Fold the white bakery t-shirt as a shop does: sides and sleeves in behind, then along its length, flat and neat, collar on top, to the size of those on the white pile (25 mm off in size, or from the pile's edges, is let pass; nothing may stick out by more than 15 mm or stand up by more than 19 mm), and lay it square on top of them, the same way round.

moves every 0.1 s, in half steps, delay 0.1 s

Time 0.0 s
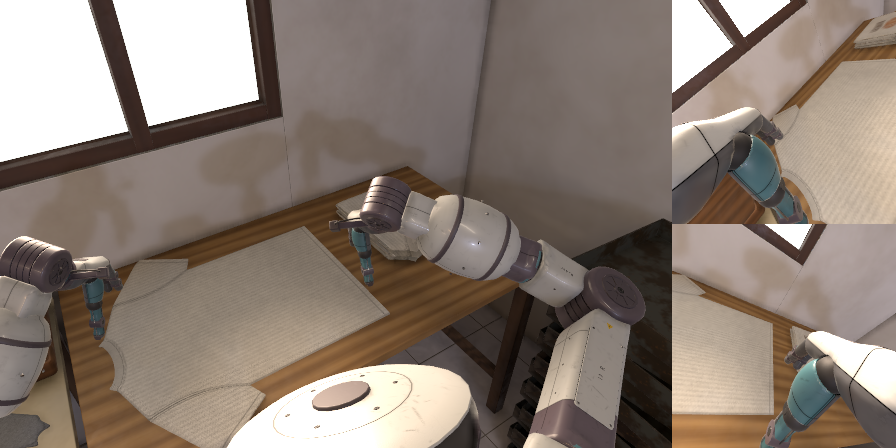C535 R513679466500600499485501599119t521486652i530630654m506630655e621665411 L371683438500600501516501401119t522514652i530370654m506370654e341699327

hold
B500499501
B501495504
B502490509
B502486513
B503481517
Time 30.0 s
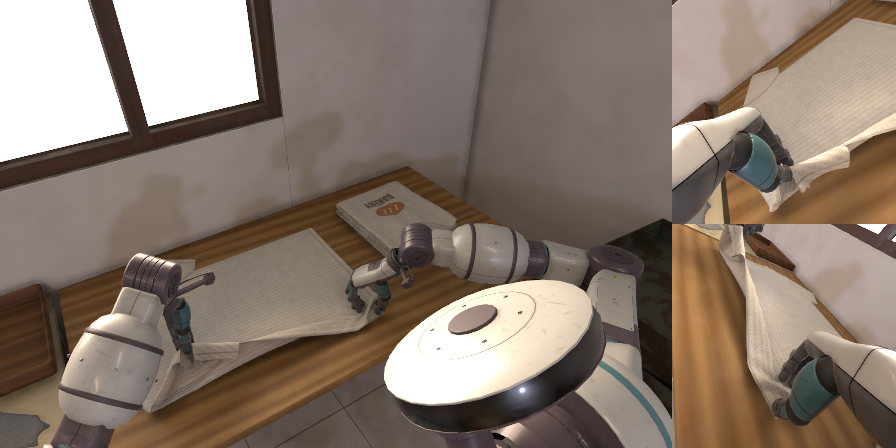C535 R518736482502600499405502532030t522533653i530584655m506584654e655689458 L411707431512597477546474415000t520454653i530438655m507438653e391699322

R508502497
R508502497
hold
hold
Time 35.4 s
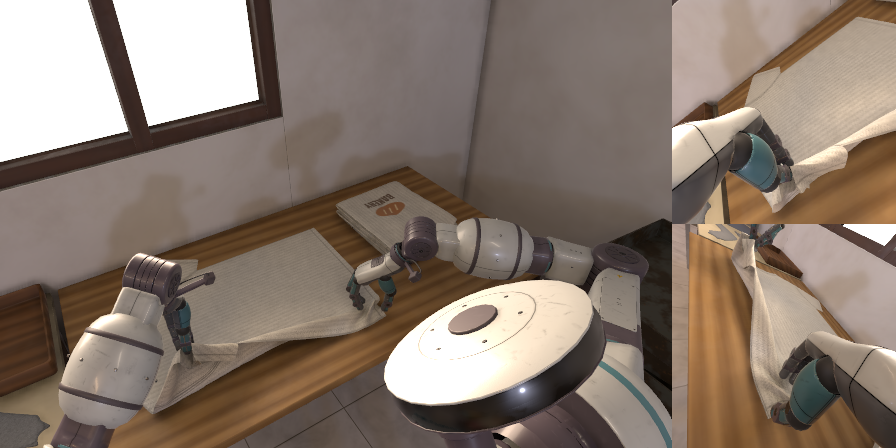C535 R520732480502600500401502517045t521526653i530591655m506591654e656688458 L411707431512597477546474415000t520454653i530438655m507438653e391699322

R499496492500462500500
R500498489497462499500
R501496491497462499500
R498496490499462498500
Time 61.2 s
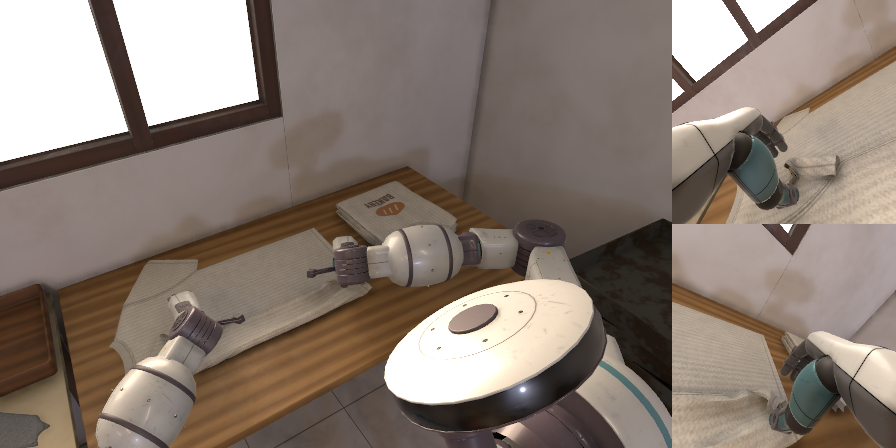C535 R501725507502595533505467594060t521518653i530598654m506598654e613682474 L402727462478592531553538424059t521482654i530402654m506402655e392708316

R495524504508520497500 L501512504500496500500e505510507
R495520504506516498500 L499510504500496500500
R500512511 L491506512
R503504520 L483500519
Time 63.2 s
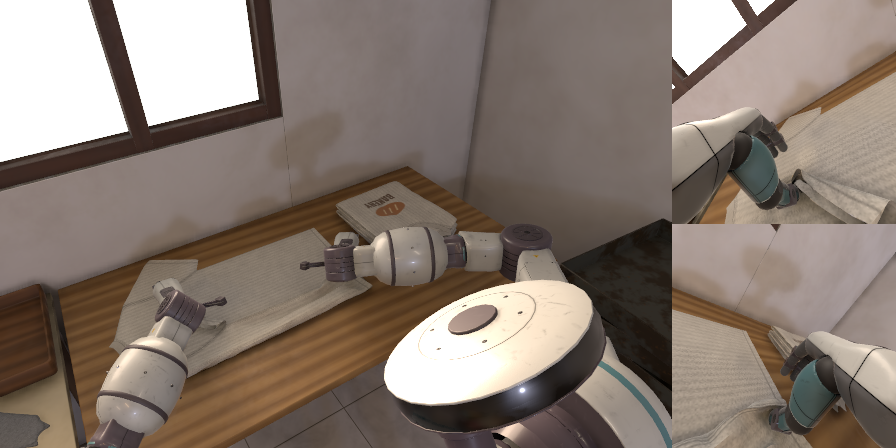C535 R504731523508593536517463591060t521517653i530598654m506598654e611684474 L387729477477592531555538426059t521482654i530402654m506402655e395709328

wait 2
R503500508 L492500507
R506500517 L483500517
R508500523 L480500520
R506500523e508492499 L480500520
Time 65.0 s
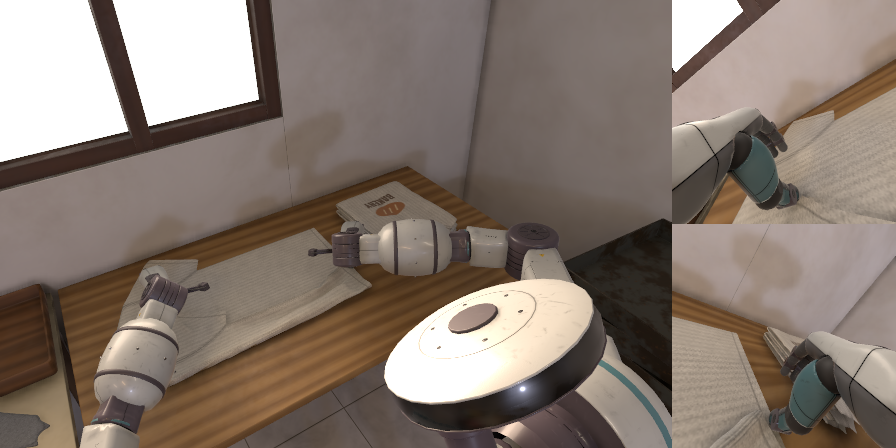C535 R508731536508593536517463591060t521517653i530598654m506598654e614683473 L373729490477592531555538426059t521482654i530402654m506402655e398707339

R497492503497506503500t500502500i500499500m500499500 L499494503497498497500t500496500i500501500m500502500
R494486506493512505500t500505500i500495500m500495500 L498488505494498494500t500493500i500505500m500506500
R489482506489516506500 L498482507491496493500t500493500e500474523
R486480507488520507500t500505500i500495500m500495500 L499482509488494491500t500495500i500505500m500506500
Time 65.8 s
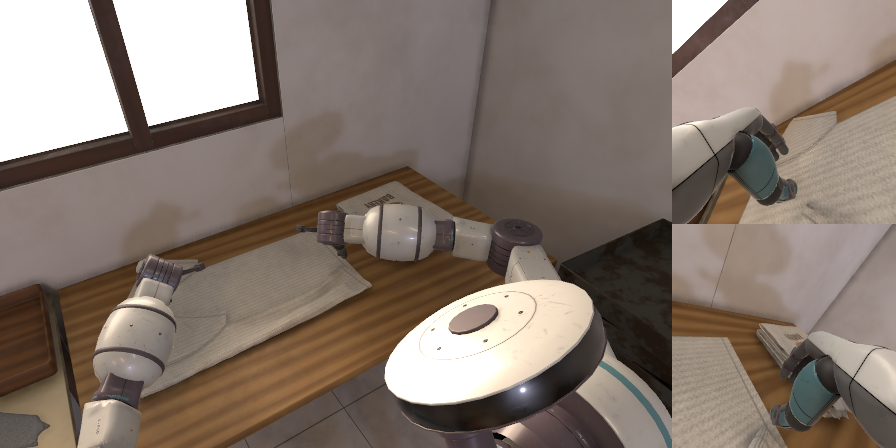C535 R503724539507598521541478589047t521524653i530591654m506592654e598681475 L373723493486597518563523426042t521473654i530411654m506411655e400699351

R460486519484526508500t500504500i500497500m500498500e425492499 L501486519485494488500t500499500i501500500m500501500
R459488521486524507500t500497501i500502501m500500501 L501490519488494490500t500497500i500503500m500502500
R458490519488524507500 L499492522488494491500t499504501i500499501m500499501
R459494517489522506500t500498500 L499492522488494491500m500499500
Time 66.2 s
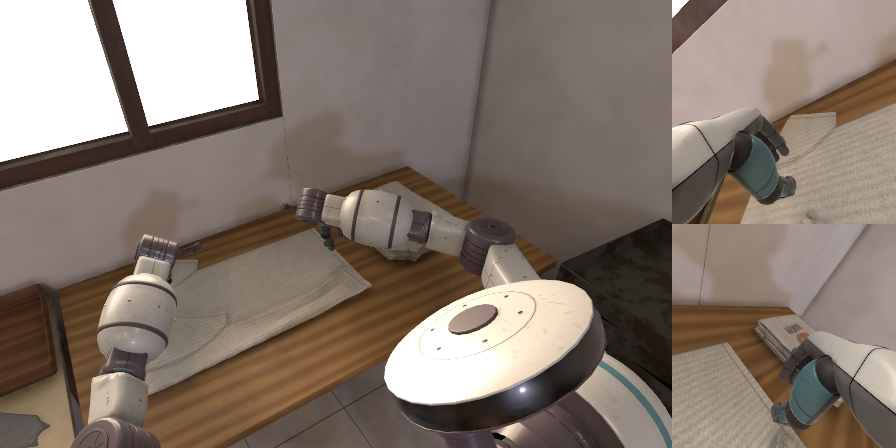C535 R494722543504600507559492580043t522527653i530589655m506590654e581679474 L373721496494600508568510427036t522469653i530412654m506413654e404694362

R463496516491518505500 L502496518491496493500t500503500
R469498513493514505500 L501498515494496494500
R481498507496508501500 L500498506495498498500
R494500502 L501498502
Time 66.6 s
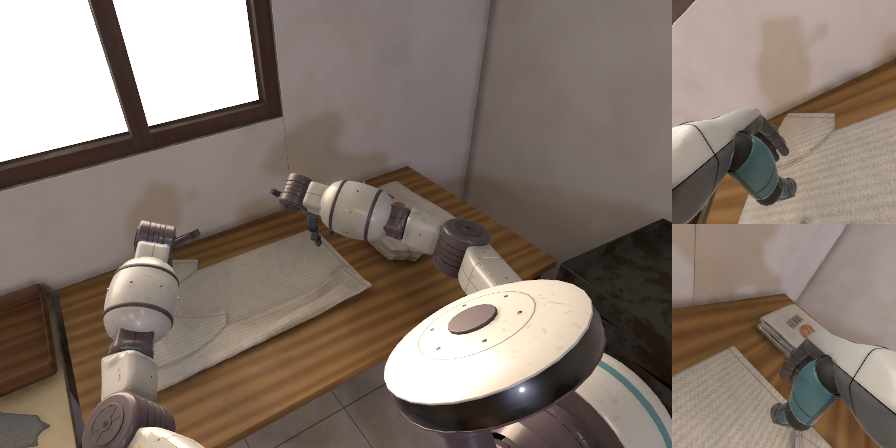C535 R487721545500600499569500572045t522525653i530590655m506591655e569678472 L373721500500600501570501429040t521472653i530412655m506412654e408690369

hold
hold
hold
hold
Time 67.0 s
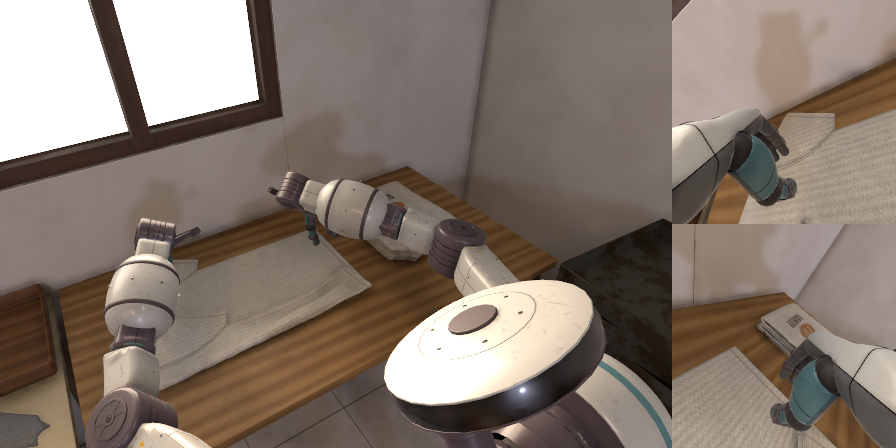C535 R487721545501600500569500572045t522525653i530590655m506591655e569678472 L374720500499600500570501429040t521472653i530412655m506412654e408690369

B504500500
B516500500
B532500500
R495510508498500501500 B545500500
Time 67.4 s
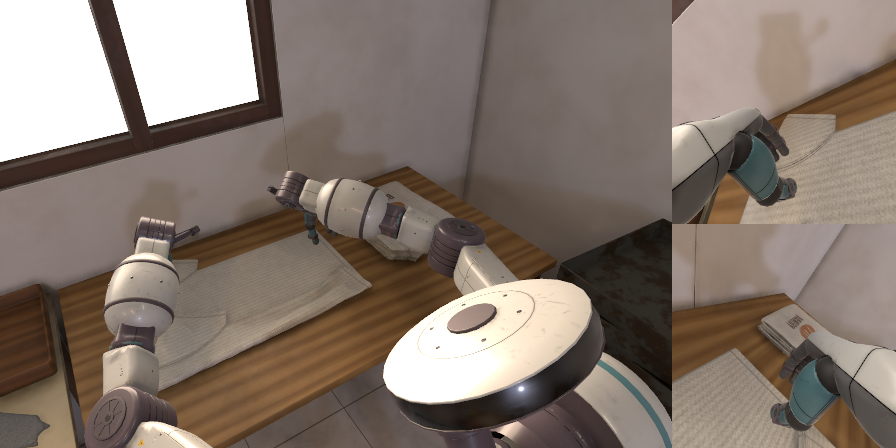C535 R485720548500600501569499572045t522525653i530590655m506591655e566678478 L372719502499600501570502429040t521472653i530412655m506412654e405690375

B552500500
B550500500
B541500500
B526500500
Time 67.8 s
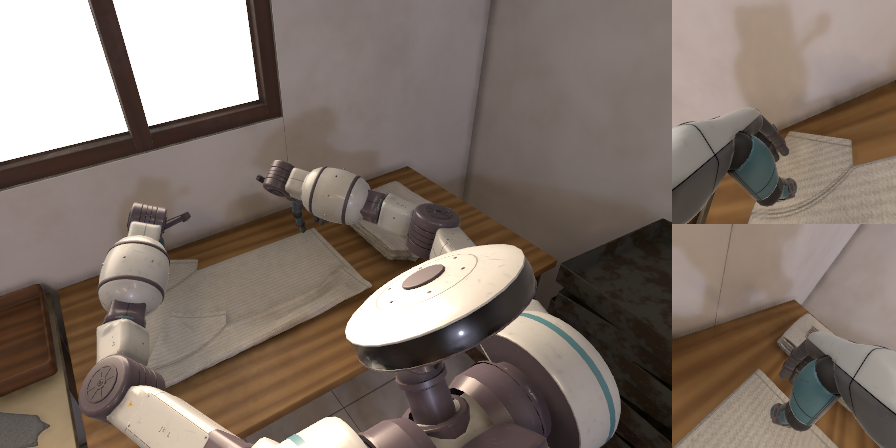C535 R473723568501600499569500572045t522525653i530590655m506591655e555678496 L360722523500600500570500429040t521472653i530412655m506412654e394690393

B510500500
hold
hold
hold
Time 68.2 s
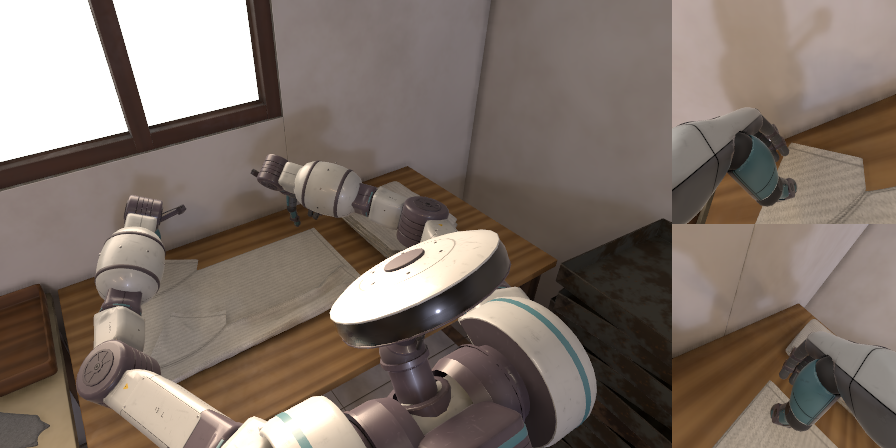C535 R471721571500600499569500572045t522525653i530590655m506591655e553678498 L358720526499600500570501429040t521472653i530412655m506412654e393690395

hold
hold
hold
hold
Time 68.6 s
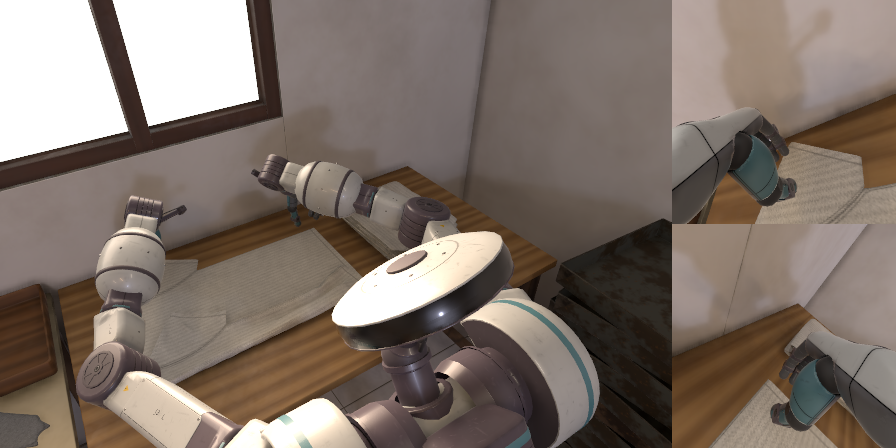C535 R471722572500600499569500572045t522525653i530590655m506591655e553678498 L358721526499600500570501429040t521472653i530412655m506412654e393690395

hold
hold
R497506503500502500500 L498506505
R496510506500504500500 L495512508
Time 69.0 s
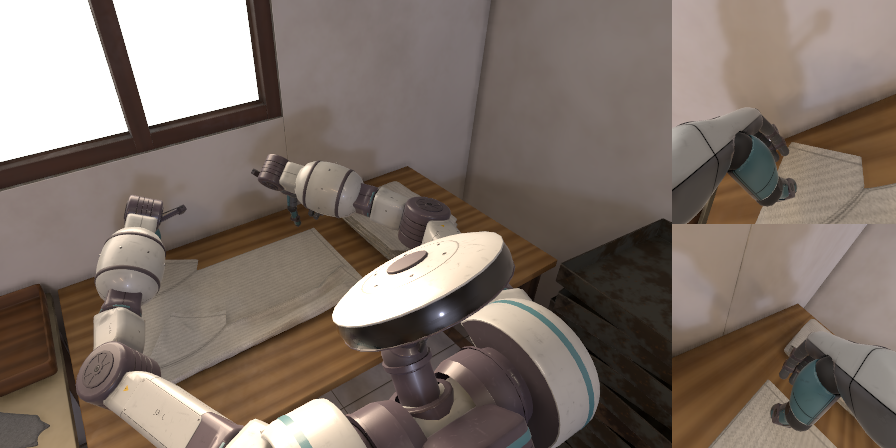C535 R471721571500600500569500572045t522525653i530590655m506591655e553678498 L358720526499600501570501429040t521472653i530412655m506412654e393690395

R494514506500506500500 L494516513
R492516507500508500500 L492520513
R493520509500508500500 L492522513499500498500
R495522508501510502500 L491524512
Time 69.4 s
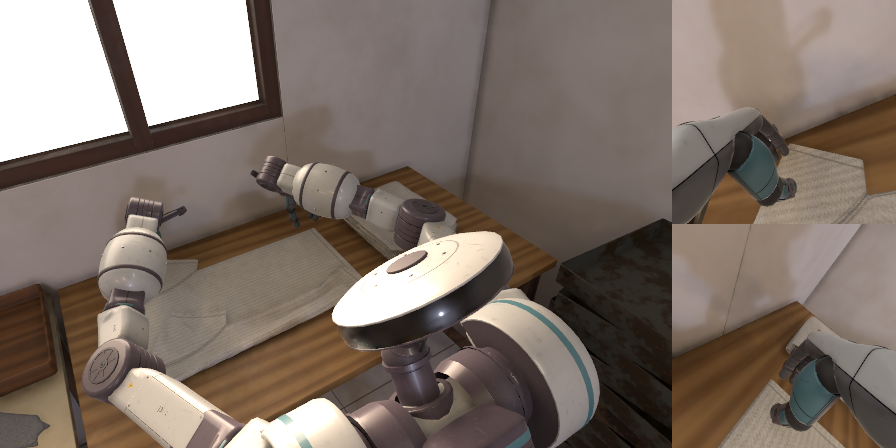C535 R470724573500600499572500569045t522525653i530590655m506591655e550679497 L357723528500600500570501429040t521472653i530412655m506412654e395691397

R494524506501510502500 L494524513
R496526506500510500500 L495526510498500501500
R496526506500510500500 L495526508
R495526504500508500500 L496526508
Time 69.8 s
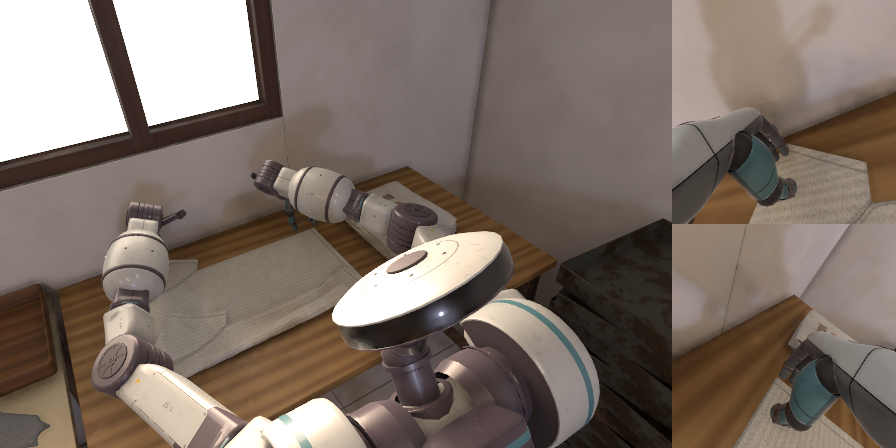C535 R469730574499600499578501563045t522525653i530590655m506591655e544682495 L355730531501600499570499429040t521472653i530412655m506412654e398692401

R497524503500508500500 L498524505500500500500
R499522503501508502500 L499522503
R498520501501506502500 L498518501
R500518500500506500500 L500516500
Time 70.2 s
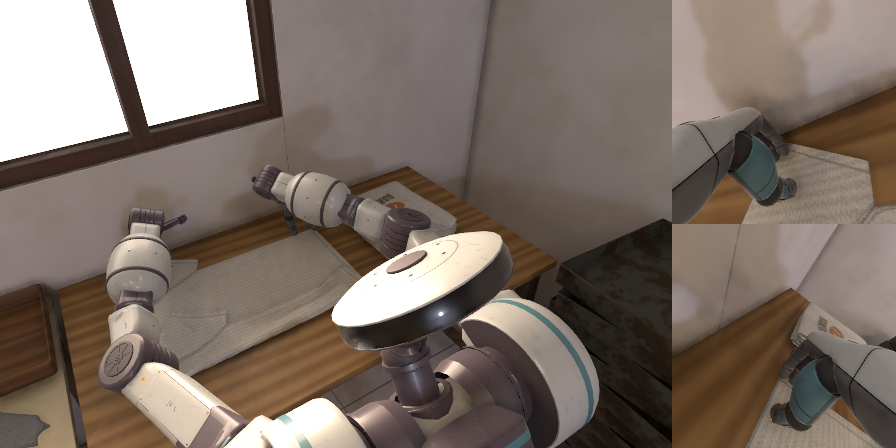C535 R468735575499600499581502558045t522525653i530590655m506591655e541684494 L355734532501600499570499429040t521472653i530412655m506412654e399693402

L500514500499500498500
R498506501
Rm500501500
hold
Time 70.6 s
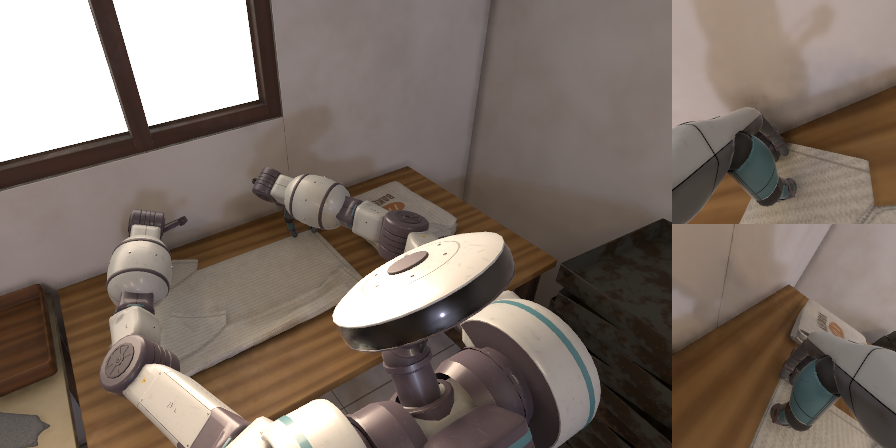C535 R468736575499600499583501556045t522525653i530590655m506591654e540684493 L355735532501600500570499429040t521473653i530412655m506412654e399694402

Li500499500m500499501
hold
R499506503500500500500
R498506501503500497500i500501499 L502512499501500502500
R498508501504500494500 L502512499503500503500
Lt500500501m499498501
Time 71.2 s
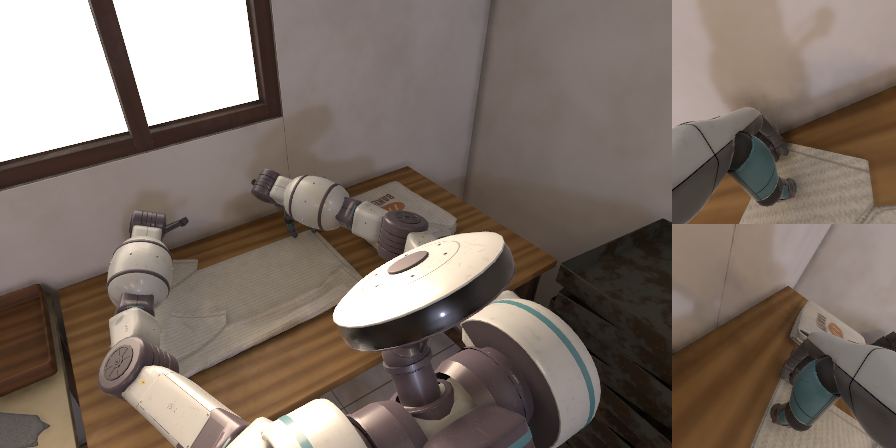C535 R468737575500600501583499556045t522525653i530590654m506591654e539685493 L355735532499600501570501429040t521472653i530412654m506412654e399694401

hold
Ri500500501
hold
Lt501501500m500499500
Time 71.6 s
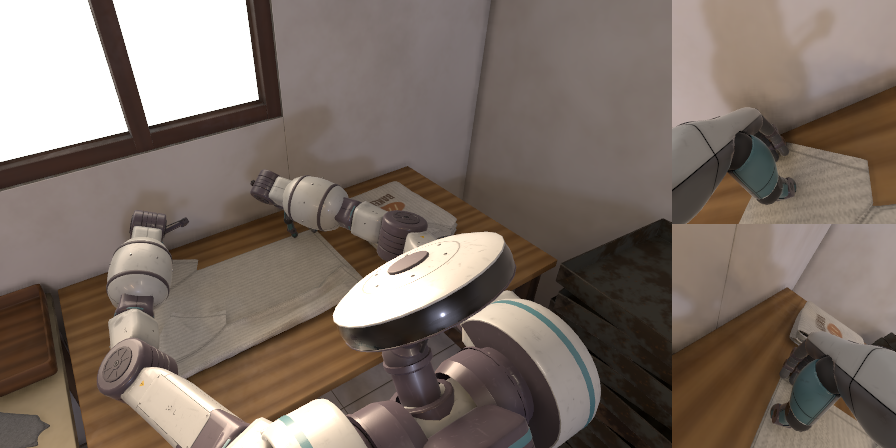C535 R468736575501600501583499556045t522525653i530591655m506591654e539685493 L355735532499600501570501429039t521472654i530412655m505411655e398695401

Rt500502500i500498500m500498500 L500512500t501496500i500503500m501503500
R498508501t500504500i500495500m500495500 Lt501494500i500505500m501506500
R496508499i500494500 L501512497
R496508499t500504500i500494500m500495500 L503512497t500494500i500505500m500506500
R496508499t500504500i500494500m500495500 L503512497t500494500i500505500m500506500
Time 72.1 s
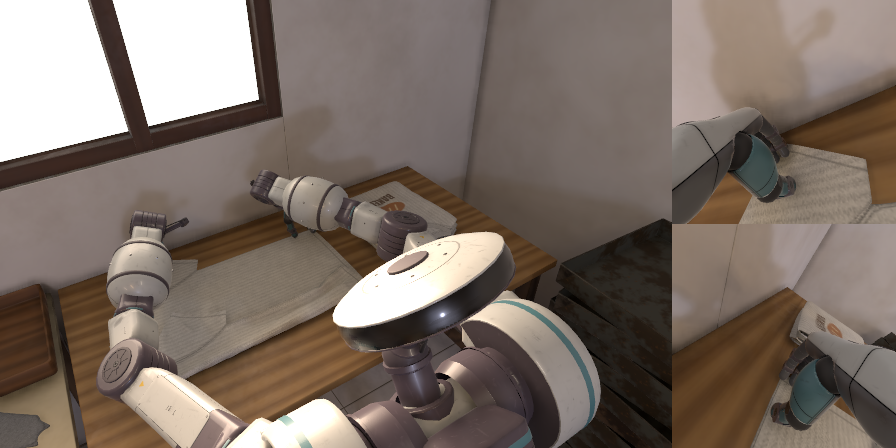C535 R467736574501600501583499556038t522528653i530586655m506586654e538685493 L355735531499600501570501428031t521468654i530416655m506417655e398695400

R496508499i500494500m500495500 L503512497t500494500i500505500m500505500
R496508499t500504500i500494500m500495500 L503512497t500494500i500505500m500506500
R496508499t500504500i500494500m500495500 L501512497t500493499i500505500m500506500
R496508499t500504500i500494499m500495500 L501512497t501493499i500505500m500506500
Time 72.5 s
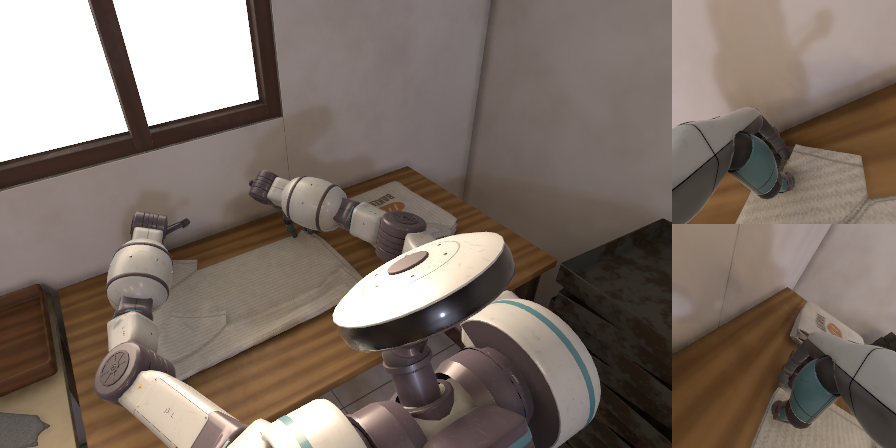C535 R467736574501600501583499556028t522531653i530579655m506581654e538685493 L356735530499600501570501428019t521463654i530422655m506423655e397696399

R496508499t500504500i500494499m500495500 L501512497t501493500i500506500m500506500
R496508499t500505500i500494500m500495500 L501512497t501495500i500506500m500505500
R496508499m500495500 L501512497t500495500i500506500m500505500
R496508499t500505500i500496500m500495500 L502512495t500493500i500506500m500506500
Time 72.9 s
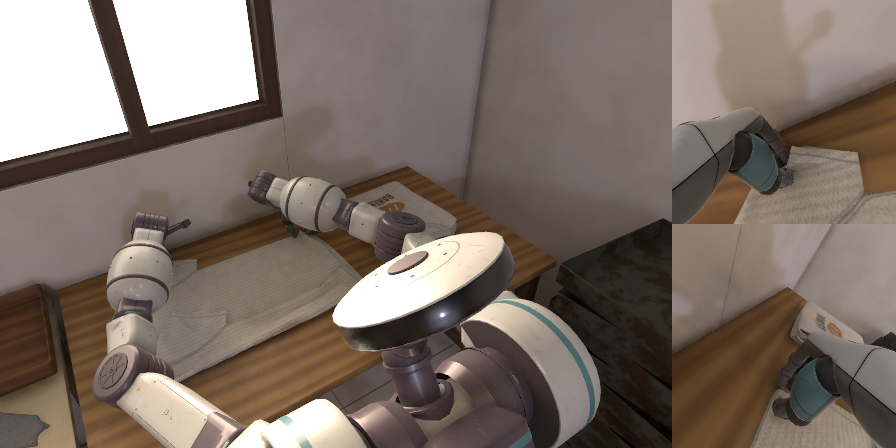C535 R466736574501600501583499556018t521535653i530572655m506575654e537685493 L357735530499600501570501429007t521457654i530429655m506430655e396696398

R496508499t500505500i500494500m500495500 Li500506500m500506500e492500490
R496508499t500505500m500495500e498494501 L501512497t500494500i500507500m500506500
R496508499t500505500i500495500m500495500e497496499 Lt500492499i500507499m500505500
R498508501t500505500i500494499m500495500e497500499 Lt501492498i500506498m500502499
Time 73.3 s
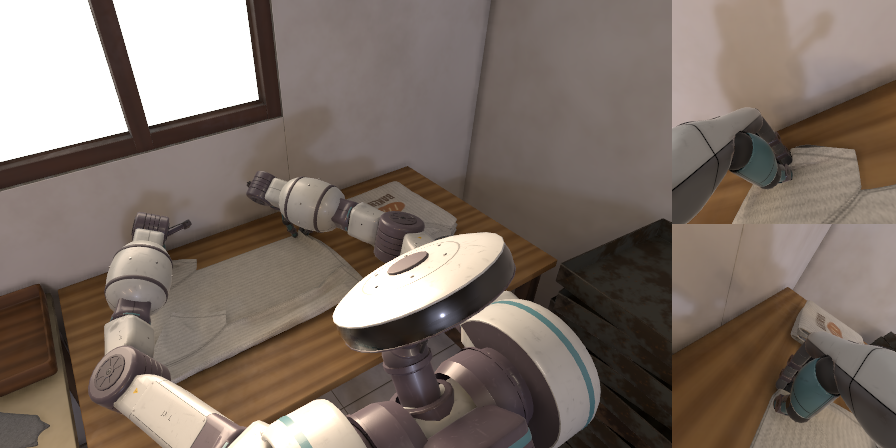C535 R465736573501600501583498556007t521540653i530566655m506569654e537684493 L358735529499600502570502429000t521452654i530433656m506437655e395696397

Rt500506500i500494499m500495500 Lt502479492i499514494m500507496
Rt500506500m500495500 Lt504467486i499522490m501511494
Rt500505499i500497499m500499500 Lt504462483i499526488m501513493
Rt501518494i499489495m500495497 Lt505463484
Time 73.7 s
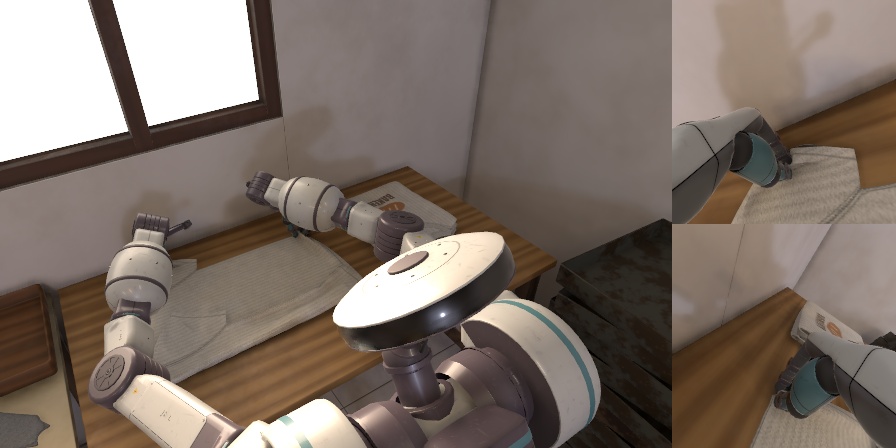C535 R465736573501600501583498556000t522542654i530563655m506563655e537684492 L358735529499600502570502429000t520451654i527433655m506438655e395696397

Rt503530489i499480492m501491495 Li502526489
Rt504536485i498476489m501489494
Lm503510495
Rm501490495
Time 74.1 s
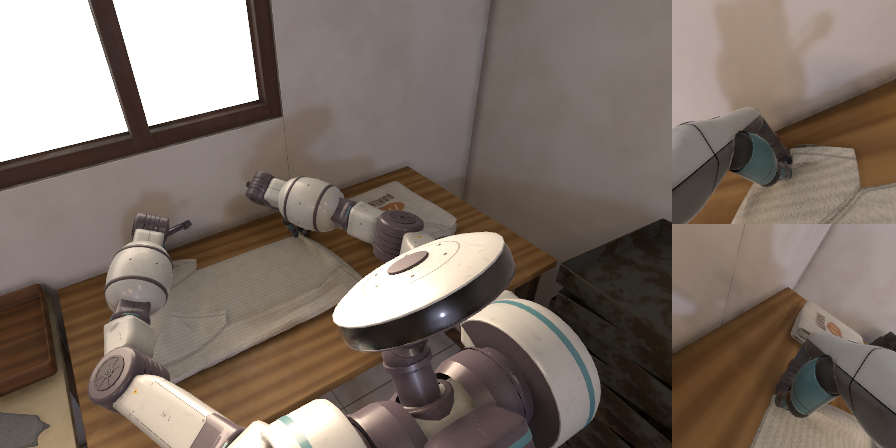C535 R465736573501600501583498556000t521544654i529562655m506561653e537684492 L358735529499600502570502429000t521450654i529434656m504440654e395696397

hold
hold
hold
R499508503
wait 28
R501504502501500502500 L502504499501502502500
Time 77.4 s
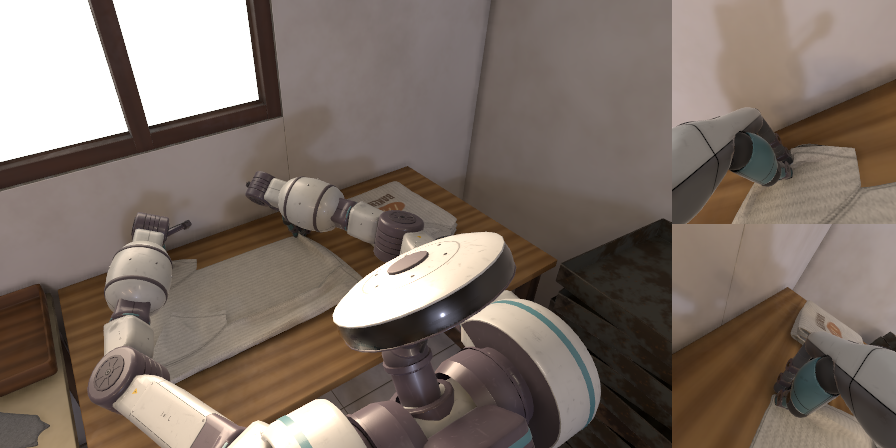C535 R465736573501600501583498556000t521545654i531561654m506561654e537684492 L358735529499600501570502429000t523450654i530434656m507439655e395696397

R502500499499498504500 L503496497
R503494497501498504500 L506488494503502503500
R505490496503498503500 L507478489503504503500
R504488494505498502500 L506474487503504503500
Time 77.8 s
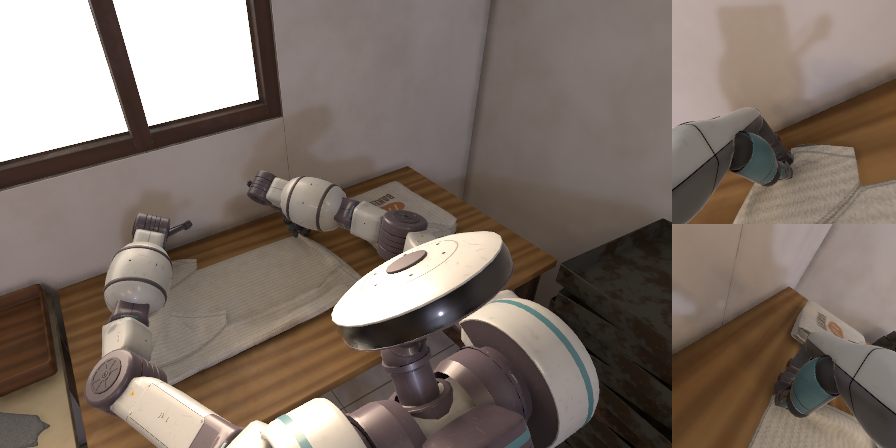C535 R465736572499600502582500557000t521545654i531561654m506561654e541684494 L359733528497600503569504427000t523450654i530434656m507439655e393696393

R504486492505498502500 L506474487503504503500
R504488492503498503500 L508476487503504503500
R506488494503498503500 L509474484503504503500
R505486492505496502500 L512470481503504503500
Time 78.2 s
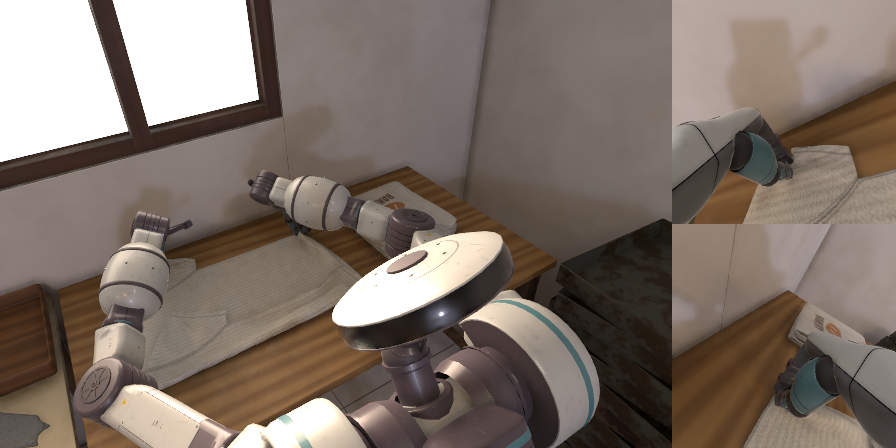C535 R466733571497600506581499558000t521545654i531561654m506561654e546685496 L360727525495600506566508426000t523450654i530434656m507439655e390696388

R507484489506496504500 L511470479503504503500
R508484487506496504500 L515470477505504502500
R508486487506498504500 L516470475505504502500
R509486488506498504500 L515470471503504503500
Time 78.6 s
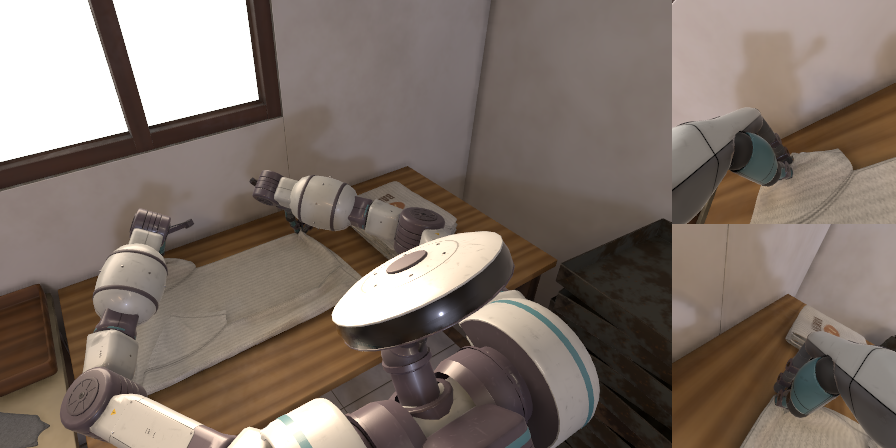C535 R467730569494599510580499560000t521545654i531561654m506561654e551685497 L363721521492599509564512424000t523450654i530434656m507439655e387696384

R508484487505496502500 L516472469503504503500e481494464
R509484484507496502500 L520472467505506502500e479494461
R508484482508496504500 L521470465505506502500e481496460
R510486481508496504500 L522472462505506502500e481496460
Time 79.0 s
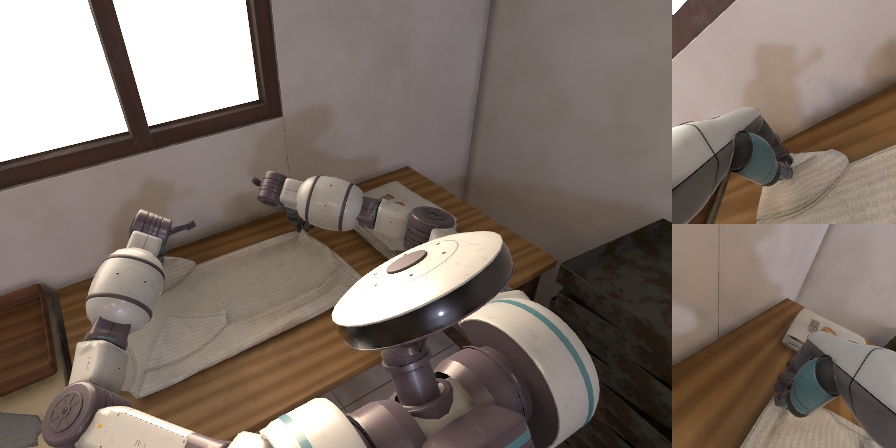C535 R469726566491598516578497563000t521545654i531561654m506561654e560686499 L367714513489598514560517422000t522450654i530434656m508439655e382696373

R513488483506496504500 L522474462506506504500
R512490481506496504500e532498505 L524478460506504504500
R511490479508498504500 L525480457505504502500
R513490478508496504500 L528482454505506502500
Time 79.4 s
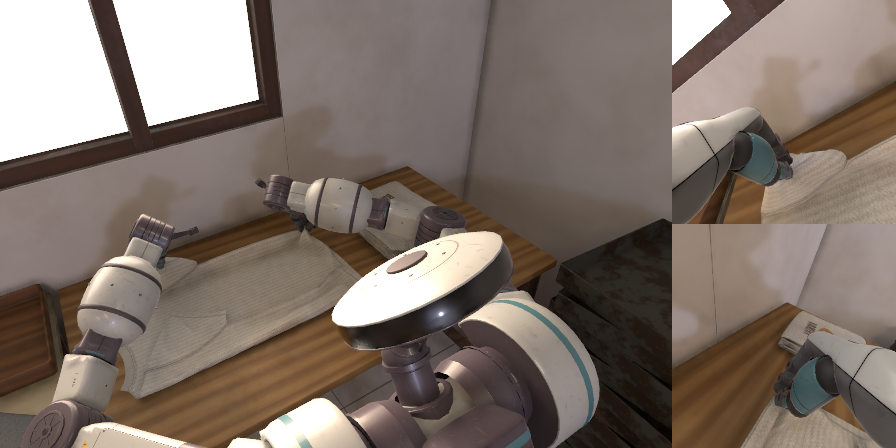C535 R471723562487597520576496564000t521544654i531561654m506561654e565686499 L372709506487597518557523421000t523450654i530434656m508439655e379696366

R511494479508496504500 L524486455503506503500
R508496487 L516492473
L505500492500502500500
hold
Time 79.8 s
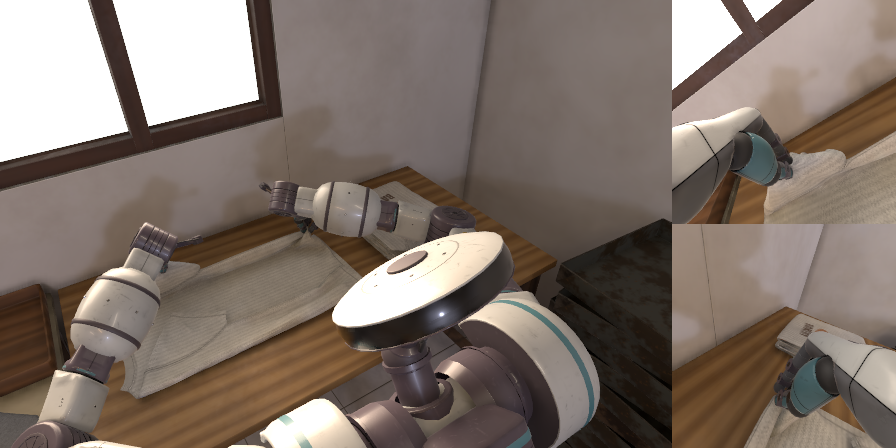C535 R473721558485595526575494566000t521544654i531561654m506561654e571687500 L377705497485596522554527420000t522450654i530434656m508439655e376697357

hold
hold
L500498500
hold
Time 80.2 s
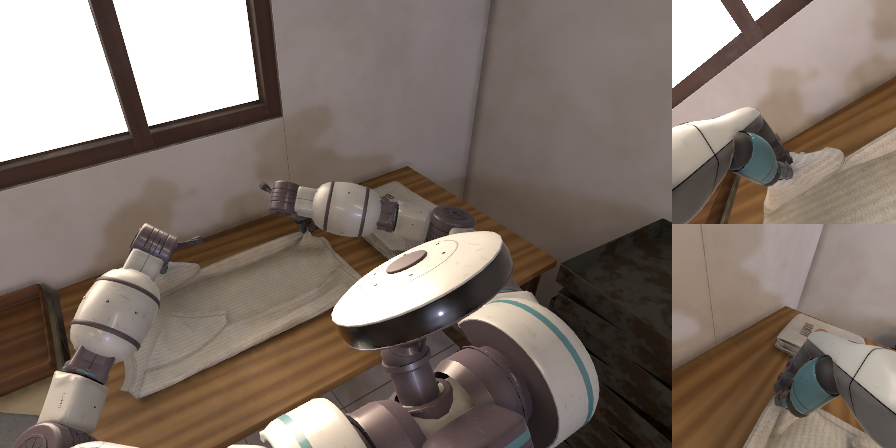C535 R473722558485596525575495566000t521544654i531561654m506561654e571687500 L377706498485596522554526420000t522450654i530434656m508439655e376697357

R500500500 L498498501
hold
L500500500
hold
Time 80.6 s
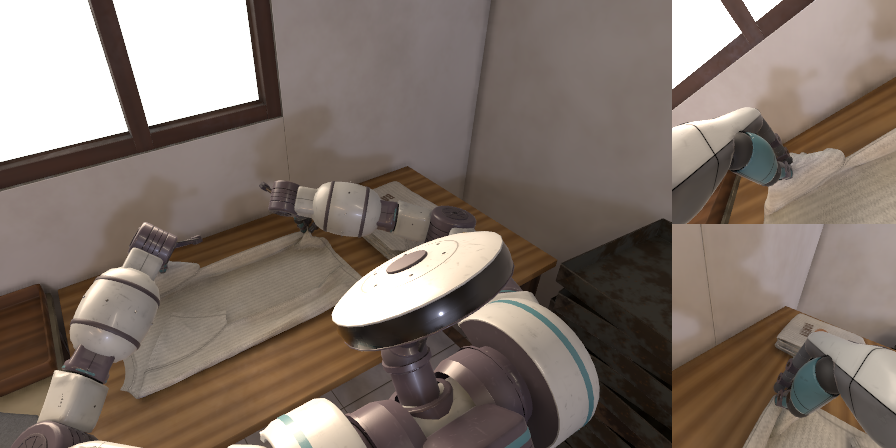C535 R473721558485596525575495566000t521544654i531561654m506561654e571687500 L377705498485596522554526420000t522450654i530434656m508439655e376696357

hold
hold
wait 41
R505498490503498501500 L511496479503502501500
R511496479508496504500 L524494460506504504500
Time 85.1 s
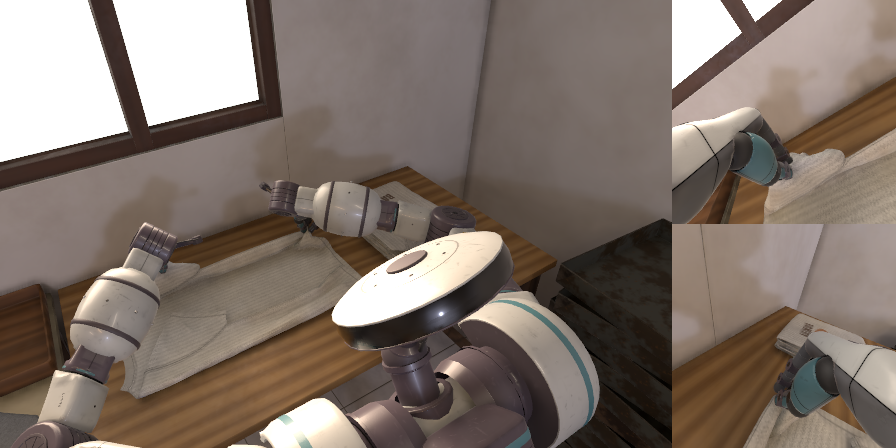C535 R474721558484595526575494566000t521544654i531561654m506561654e572687500 L377705496485596523553527420000t522451654i530435656m508439655e376697356

R516494475510496503500 L528494449508506504500e488500445
R515496477508496504500 L530496449508506504500e488496445
R513500478508496504500e528502501 L529502451506506504500
R513506478508496504500e528502501 L526508454505506502500
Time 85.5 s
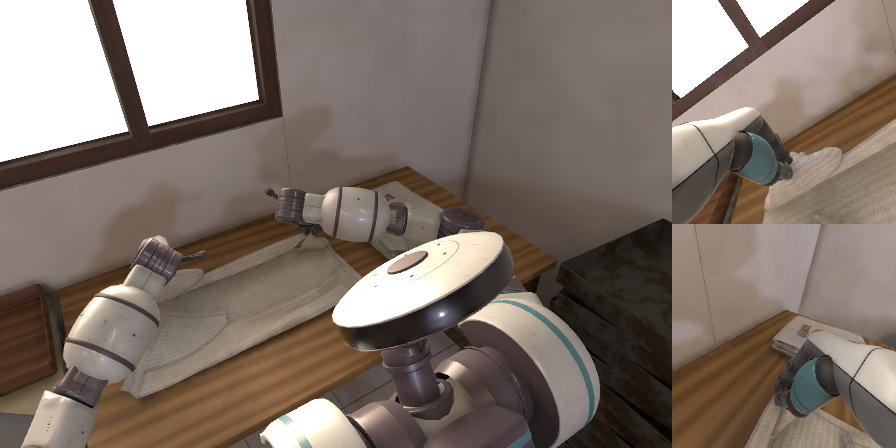C535 R476720553481593531573492568000t521544654i531561654m506561654e577688500 L383704487483594528549533419000t522451654i530435656m508439655e374697346

R511504479508496504500 L527508456505506502500
R513506478508496504500 L527514456505506502500
R511506479508498504500 L525516457506504504500
R511510479507498502500 L524518460507504502500
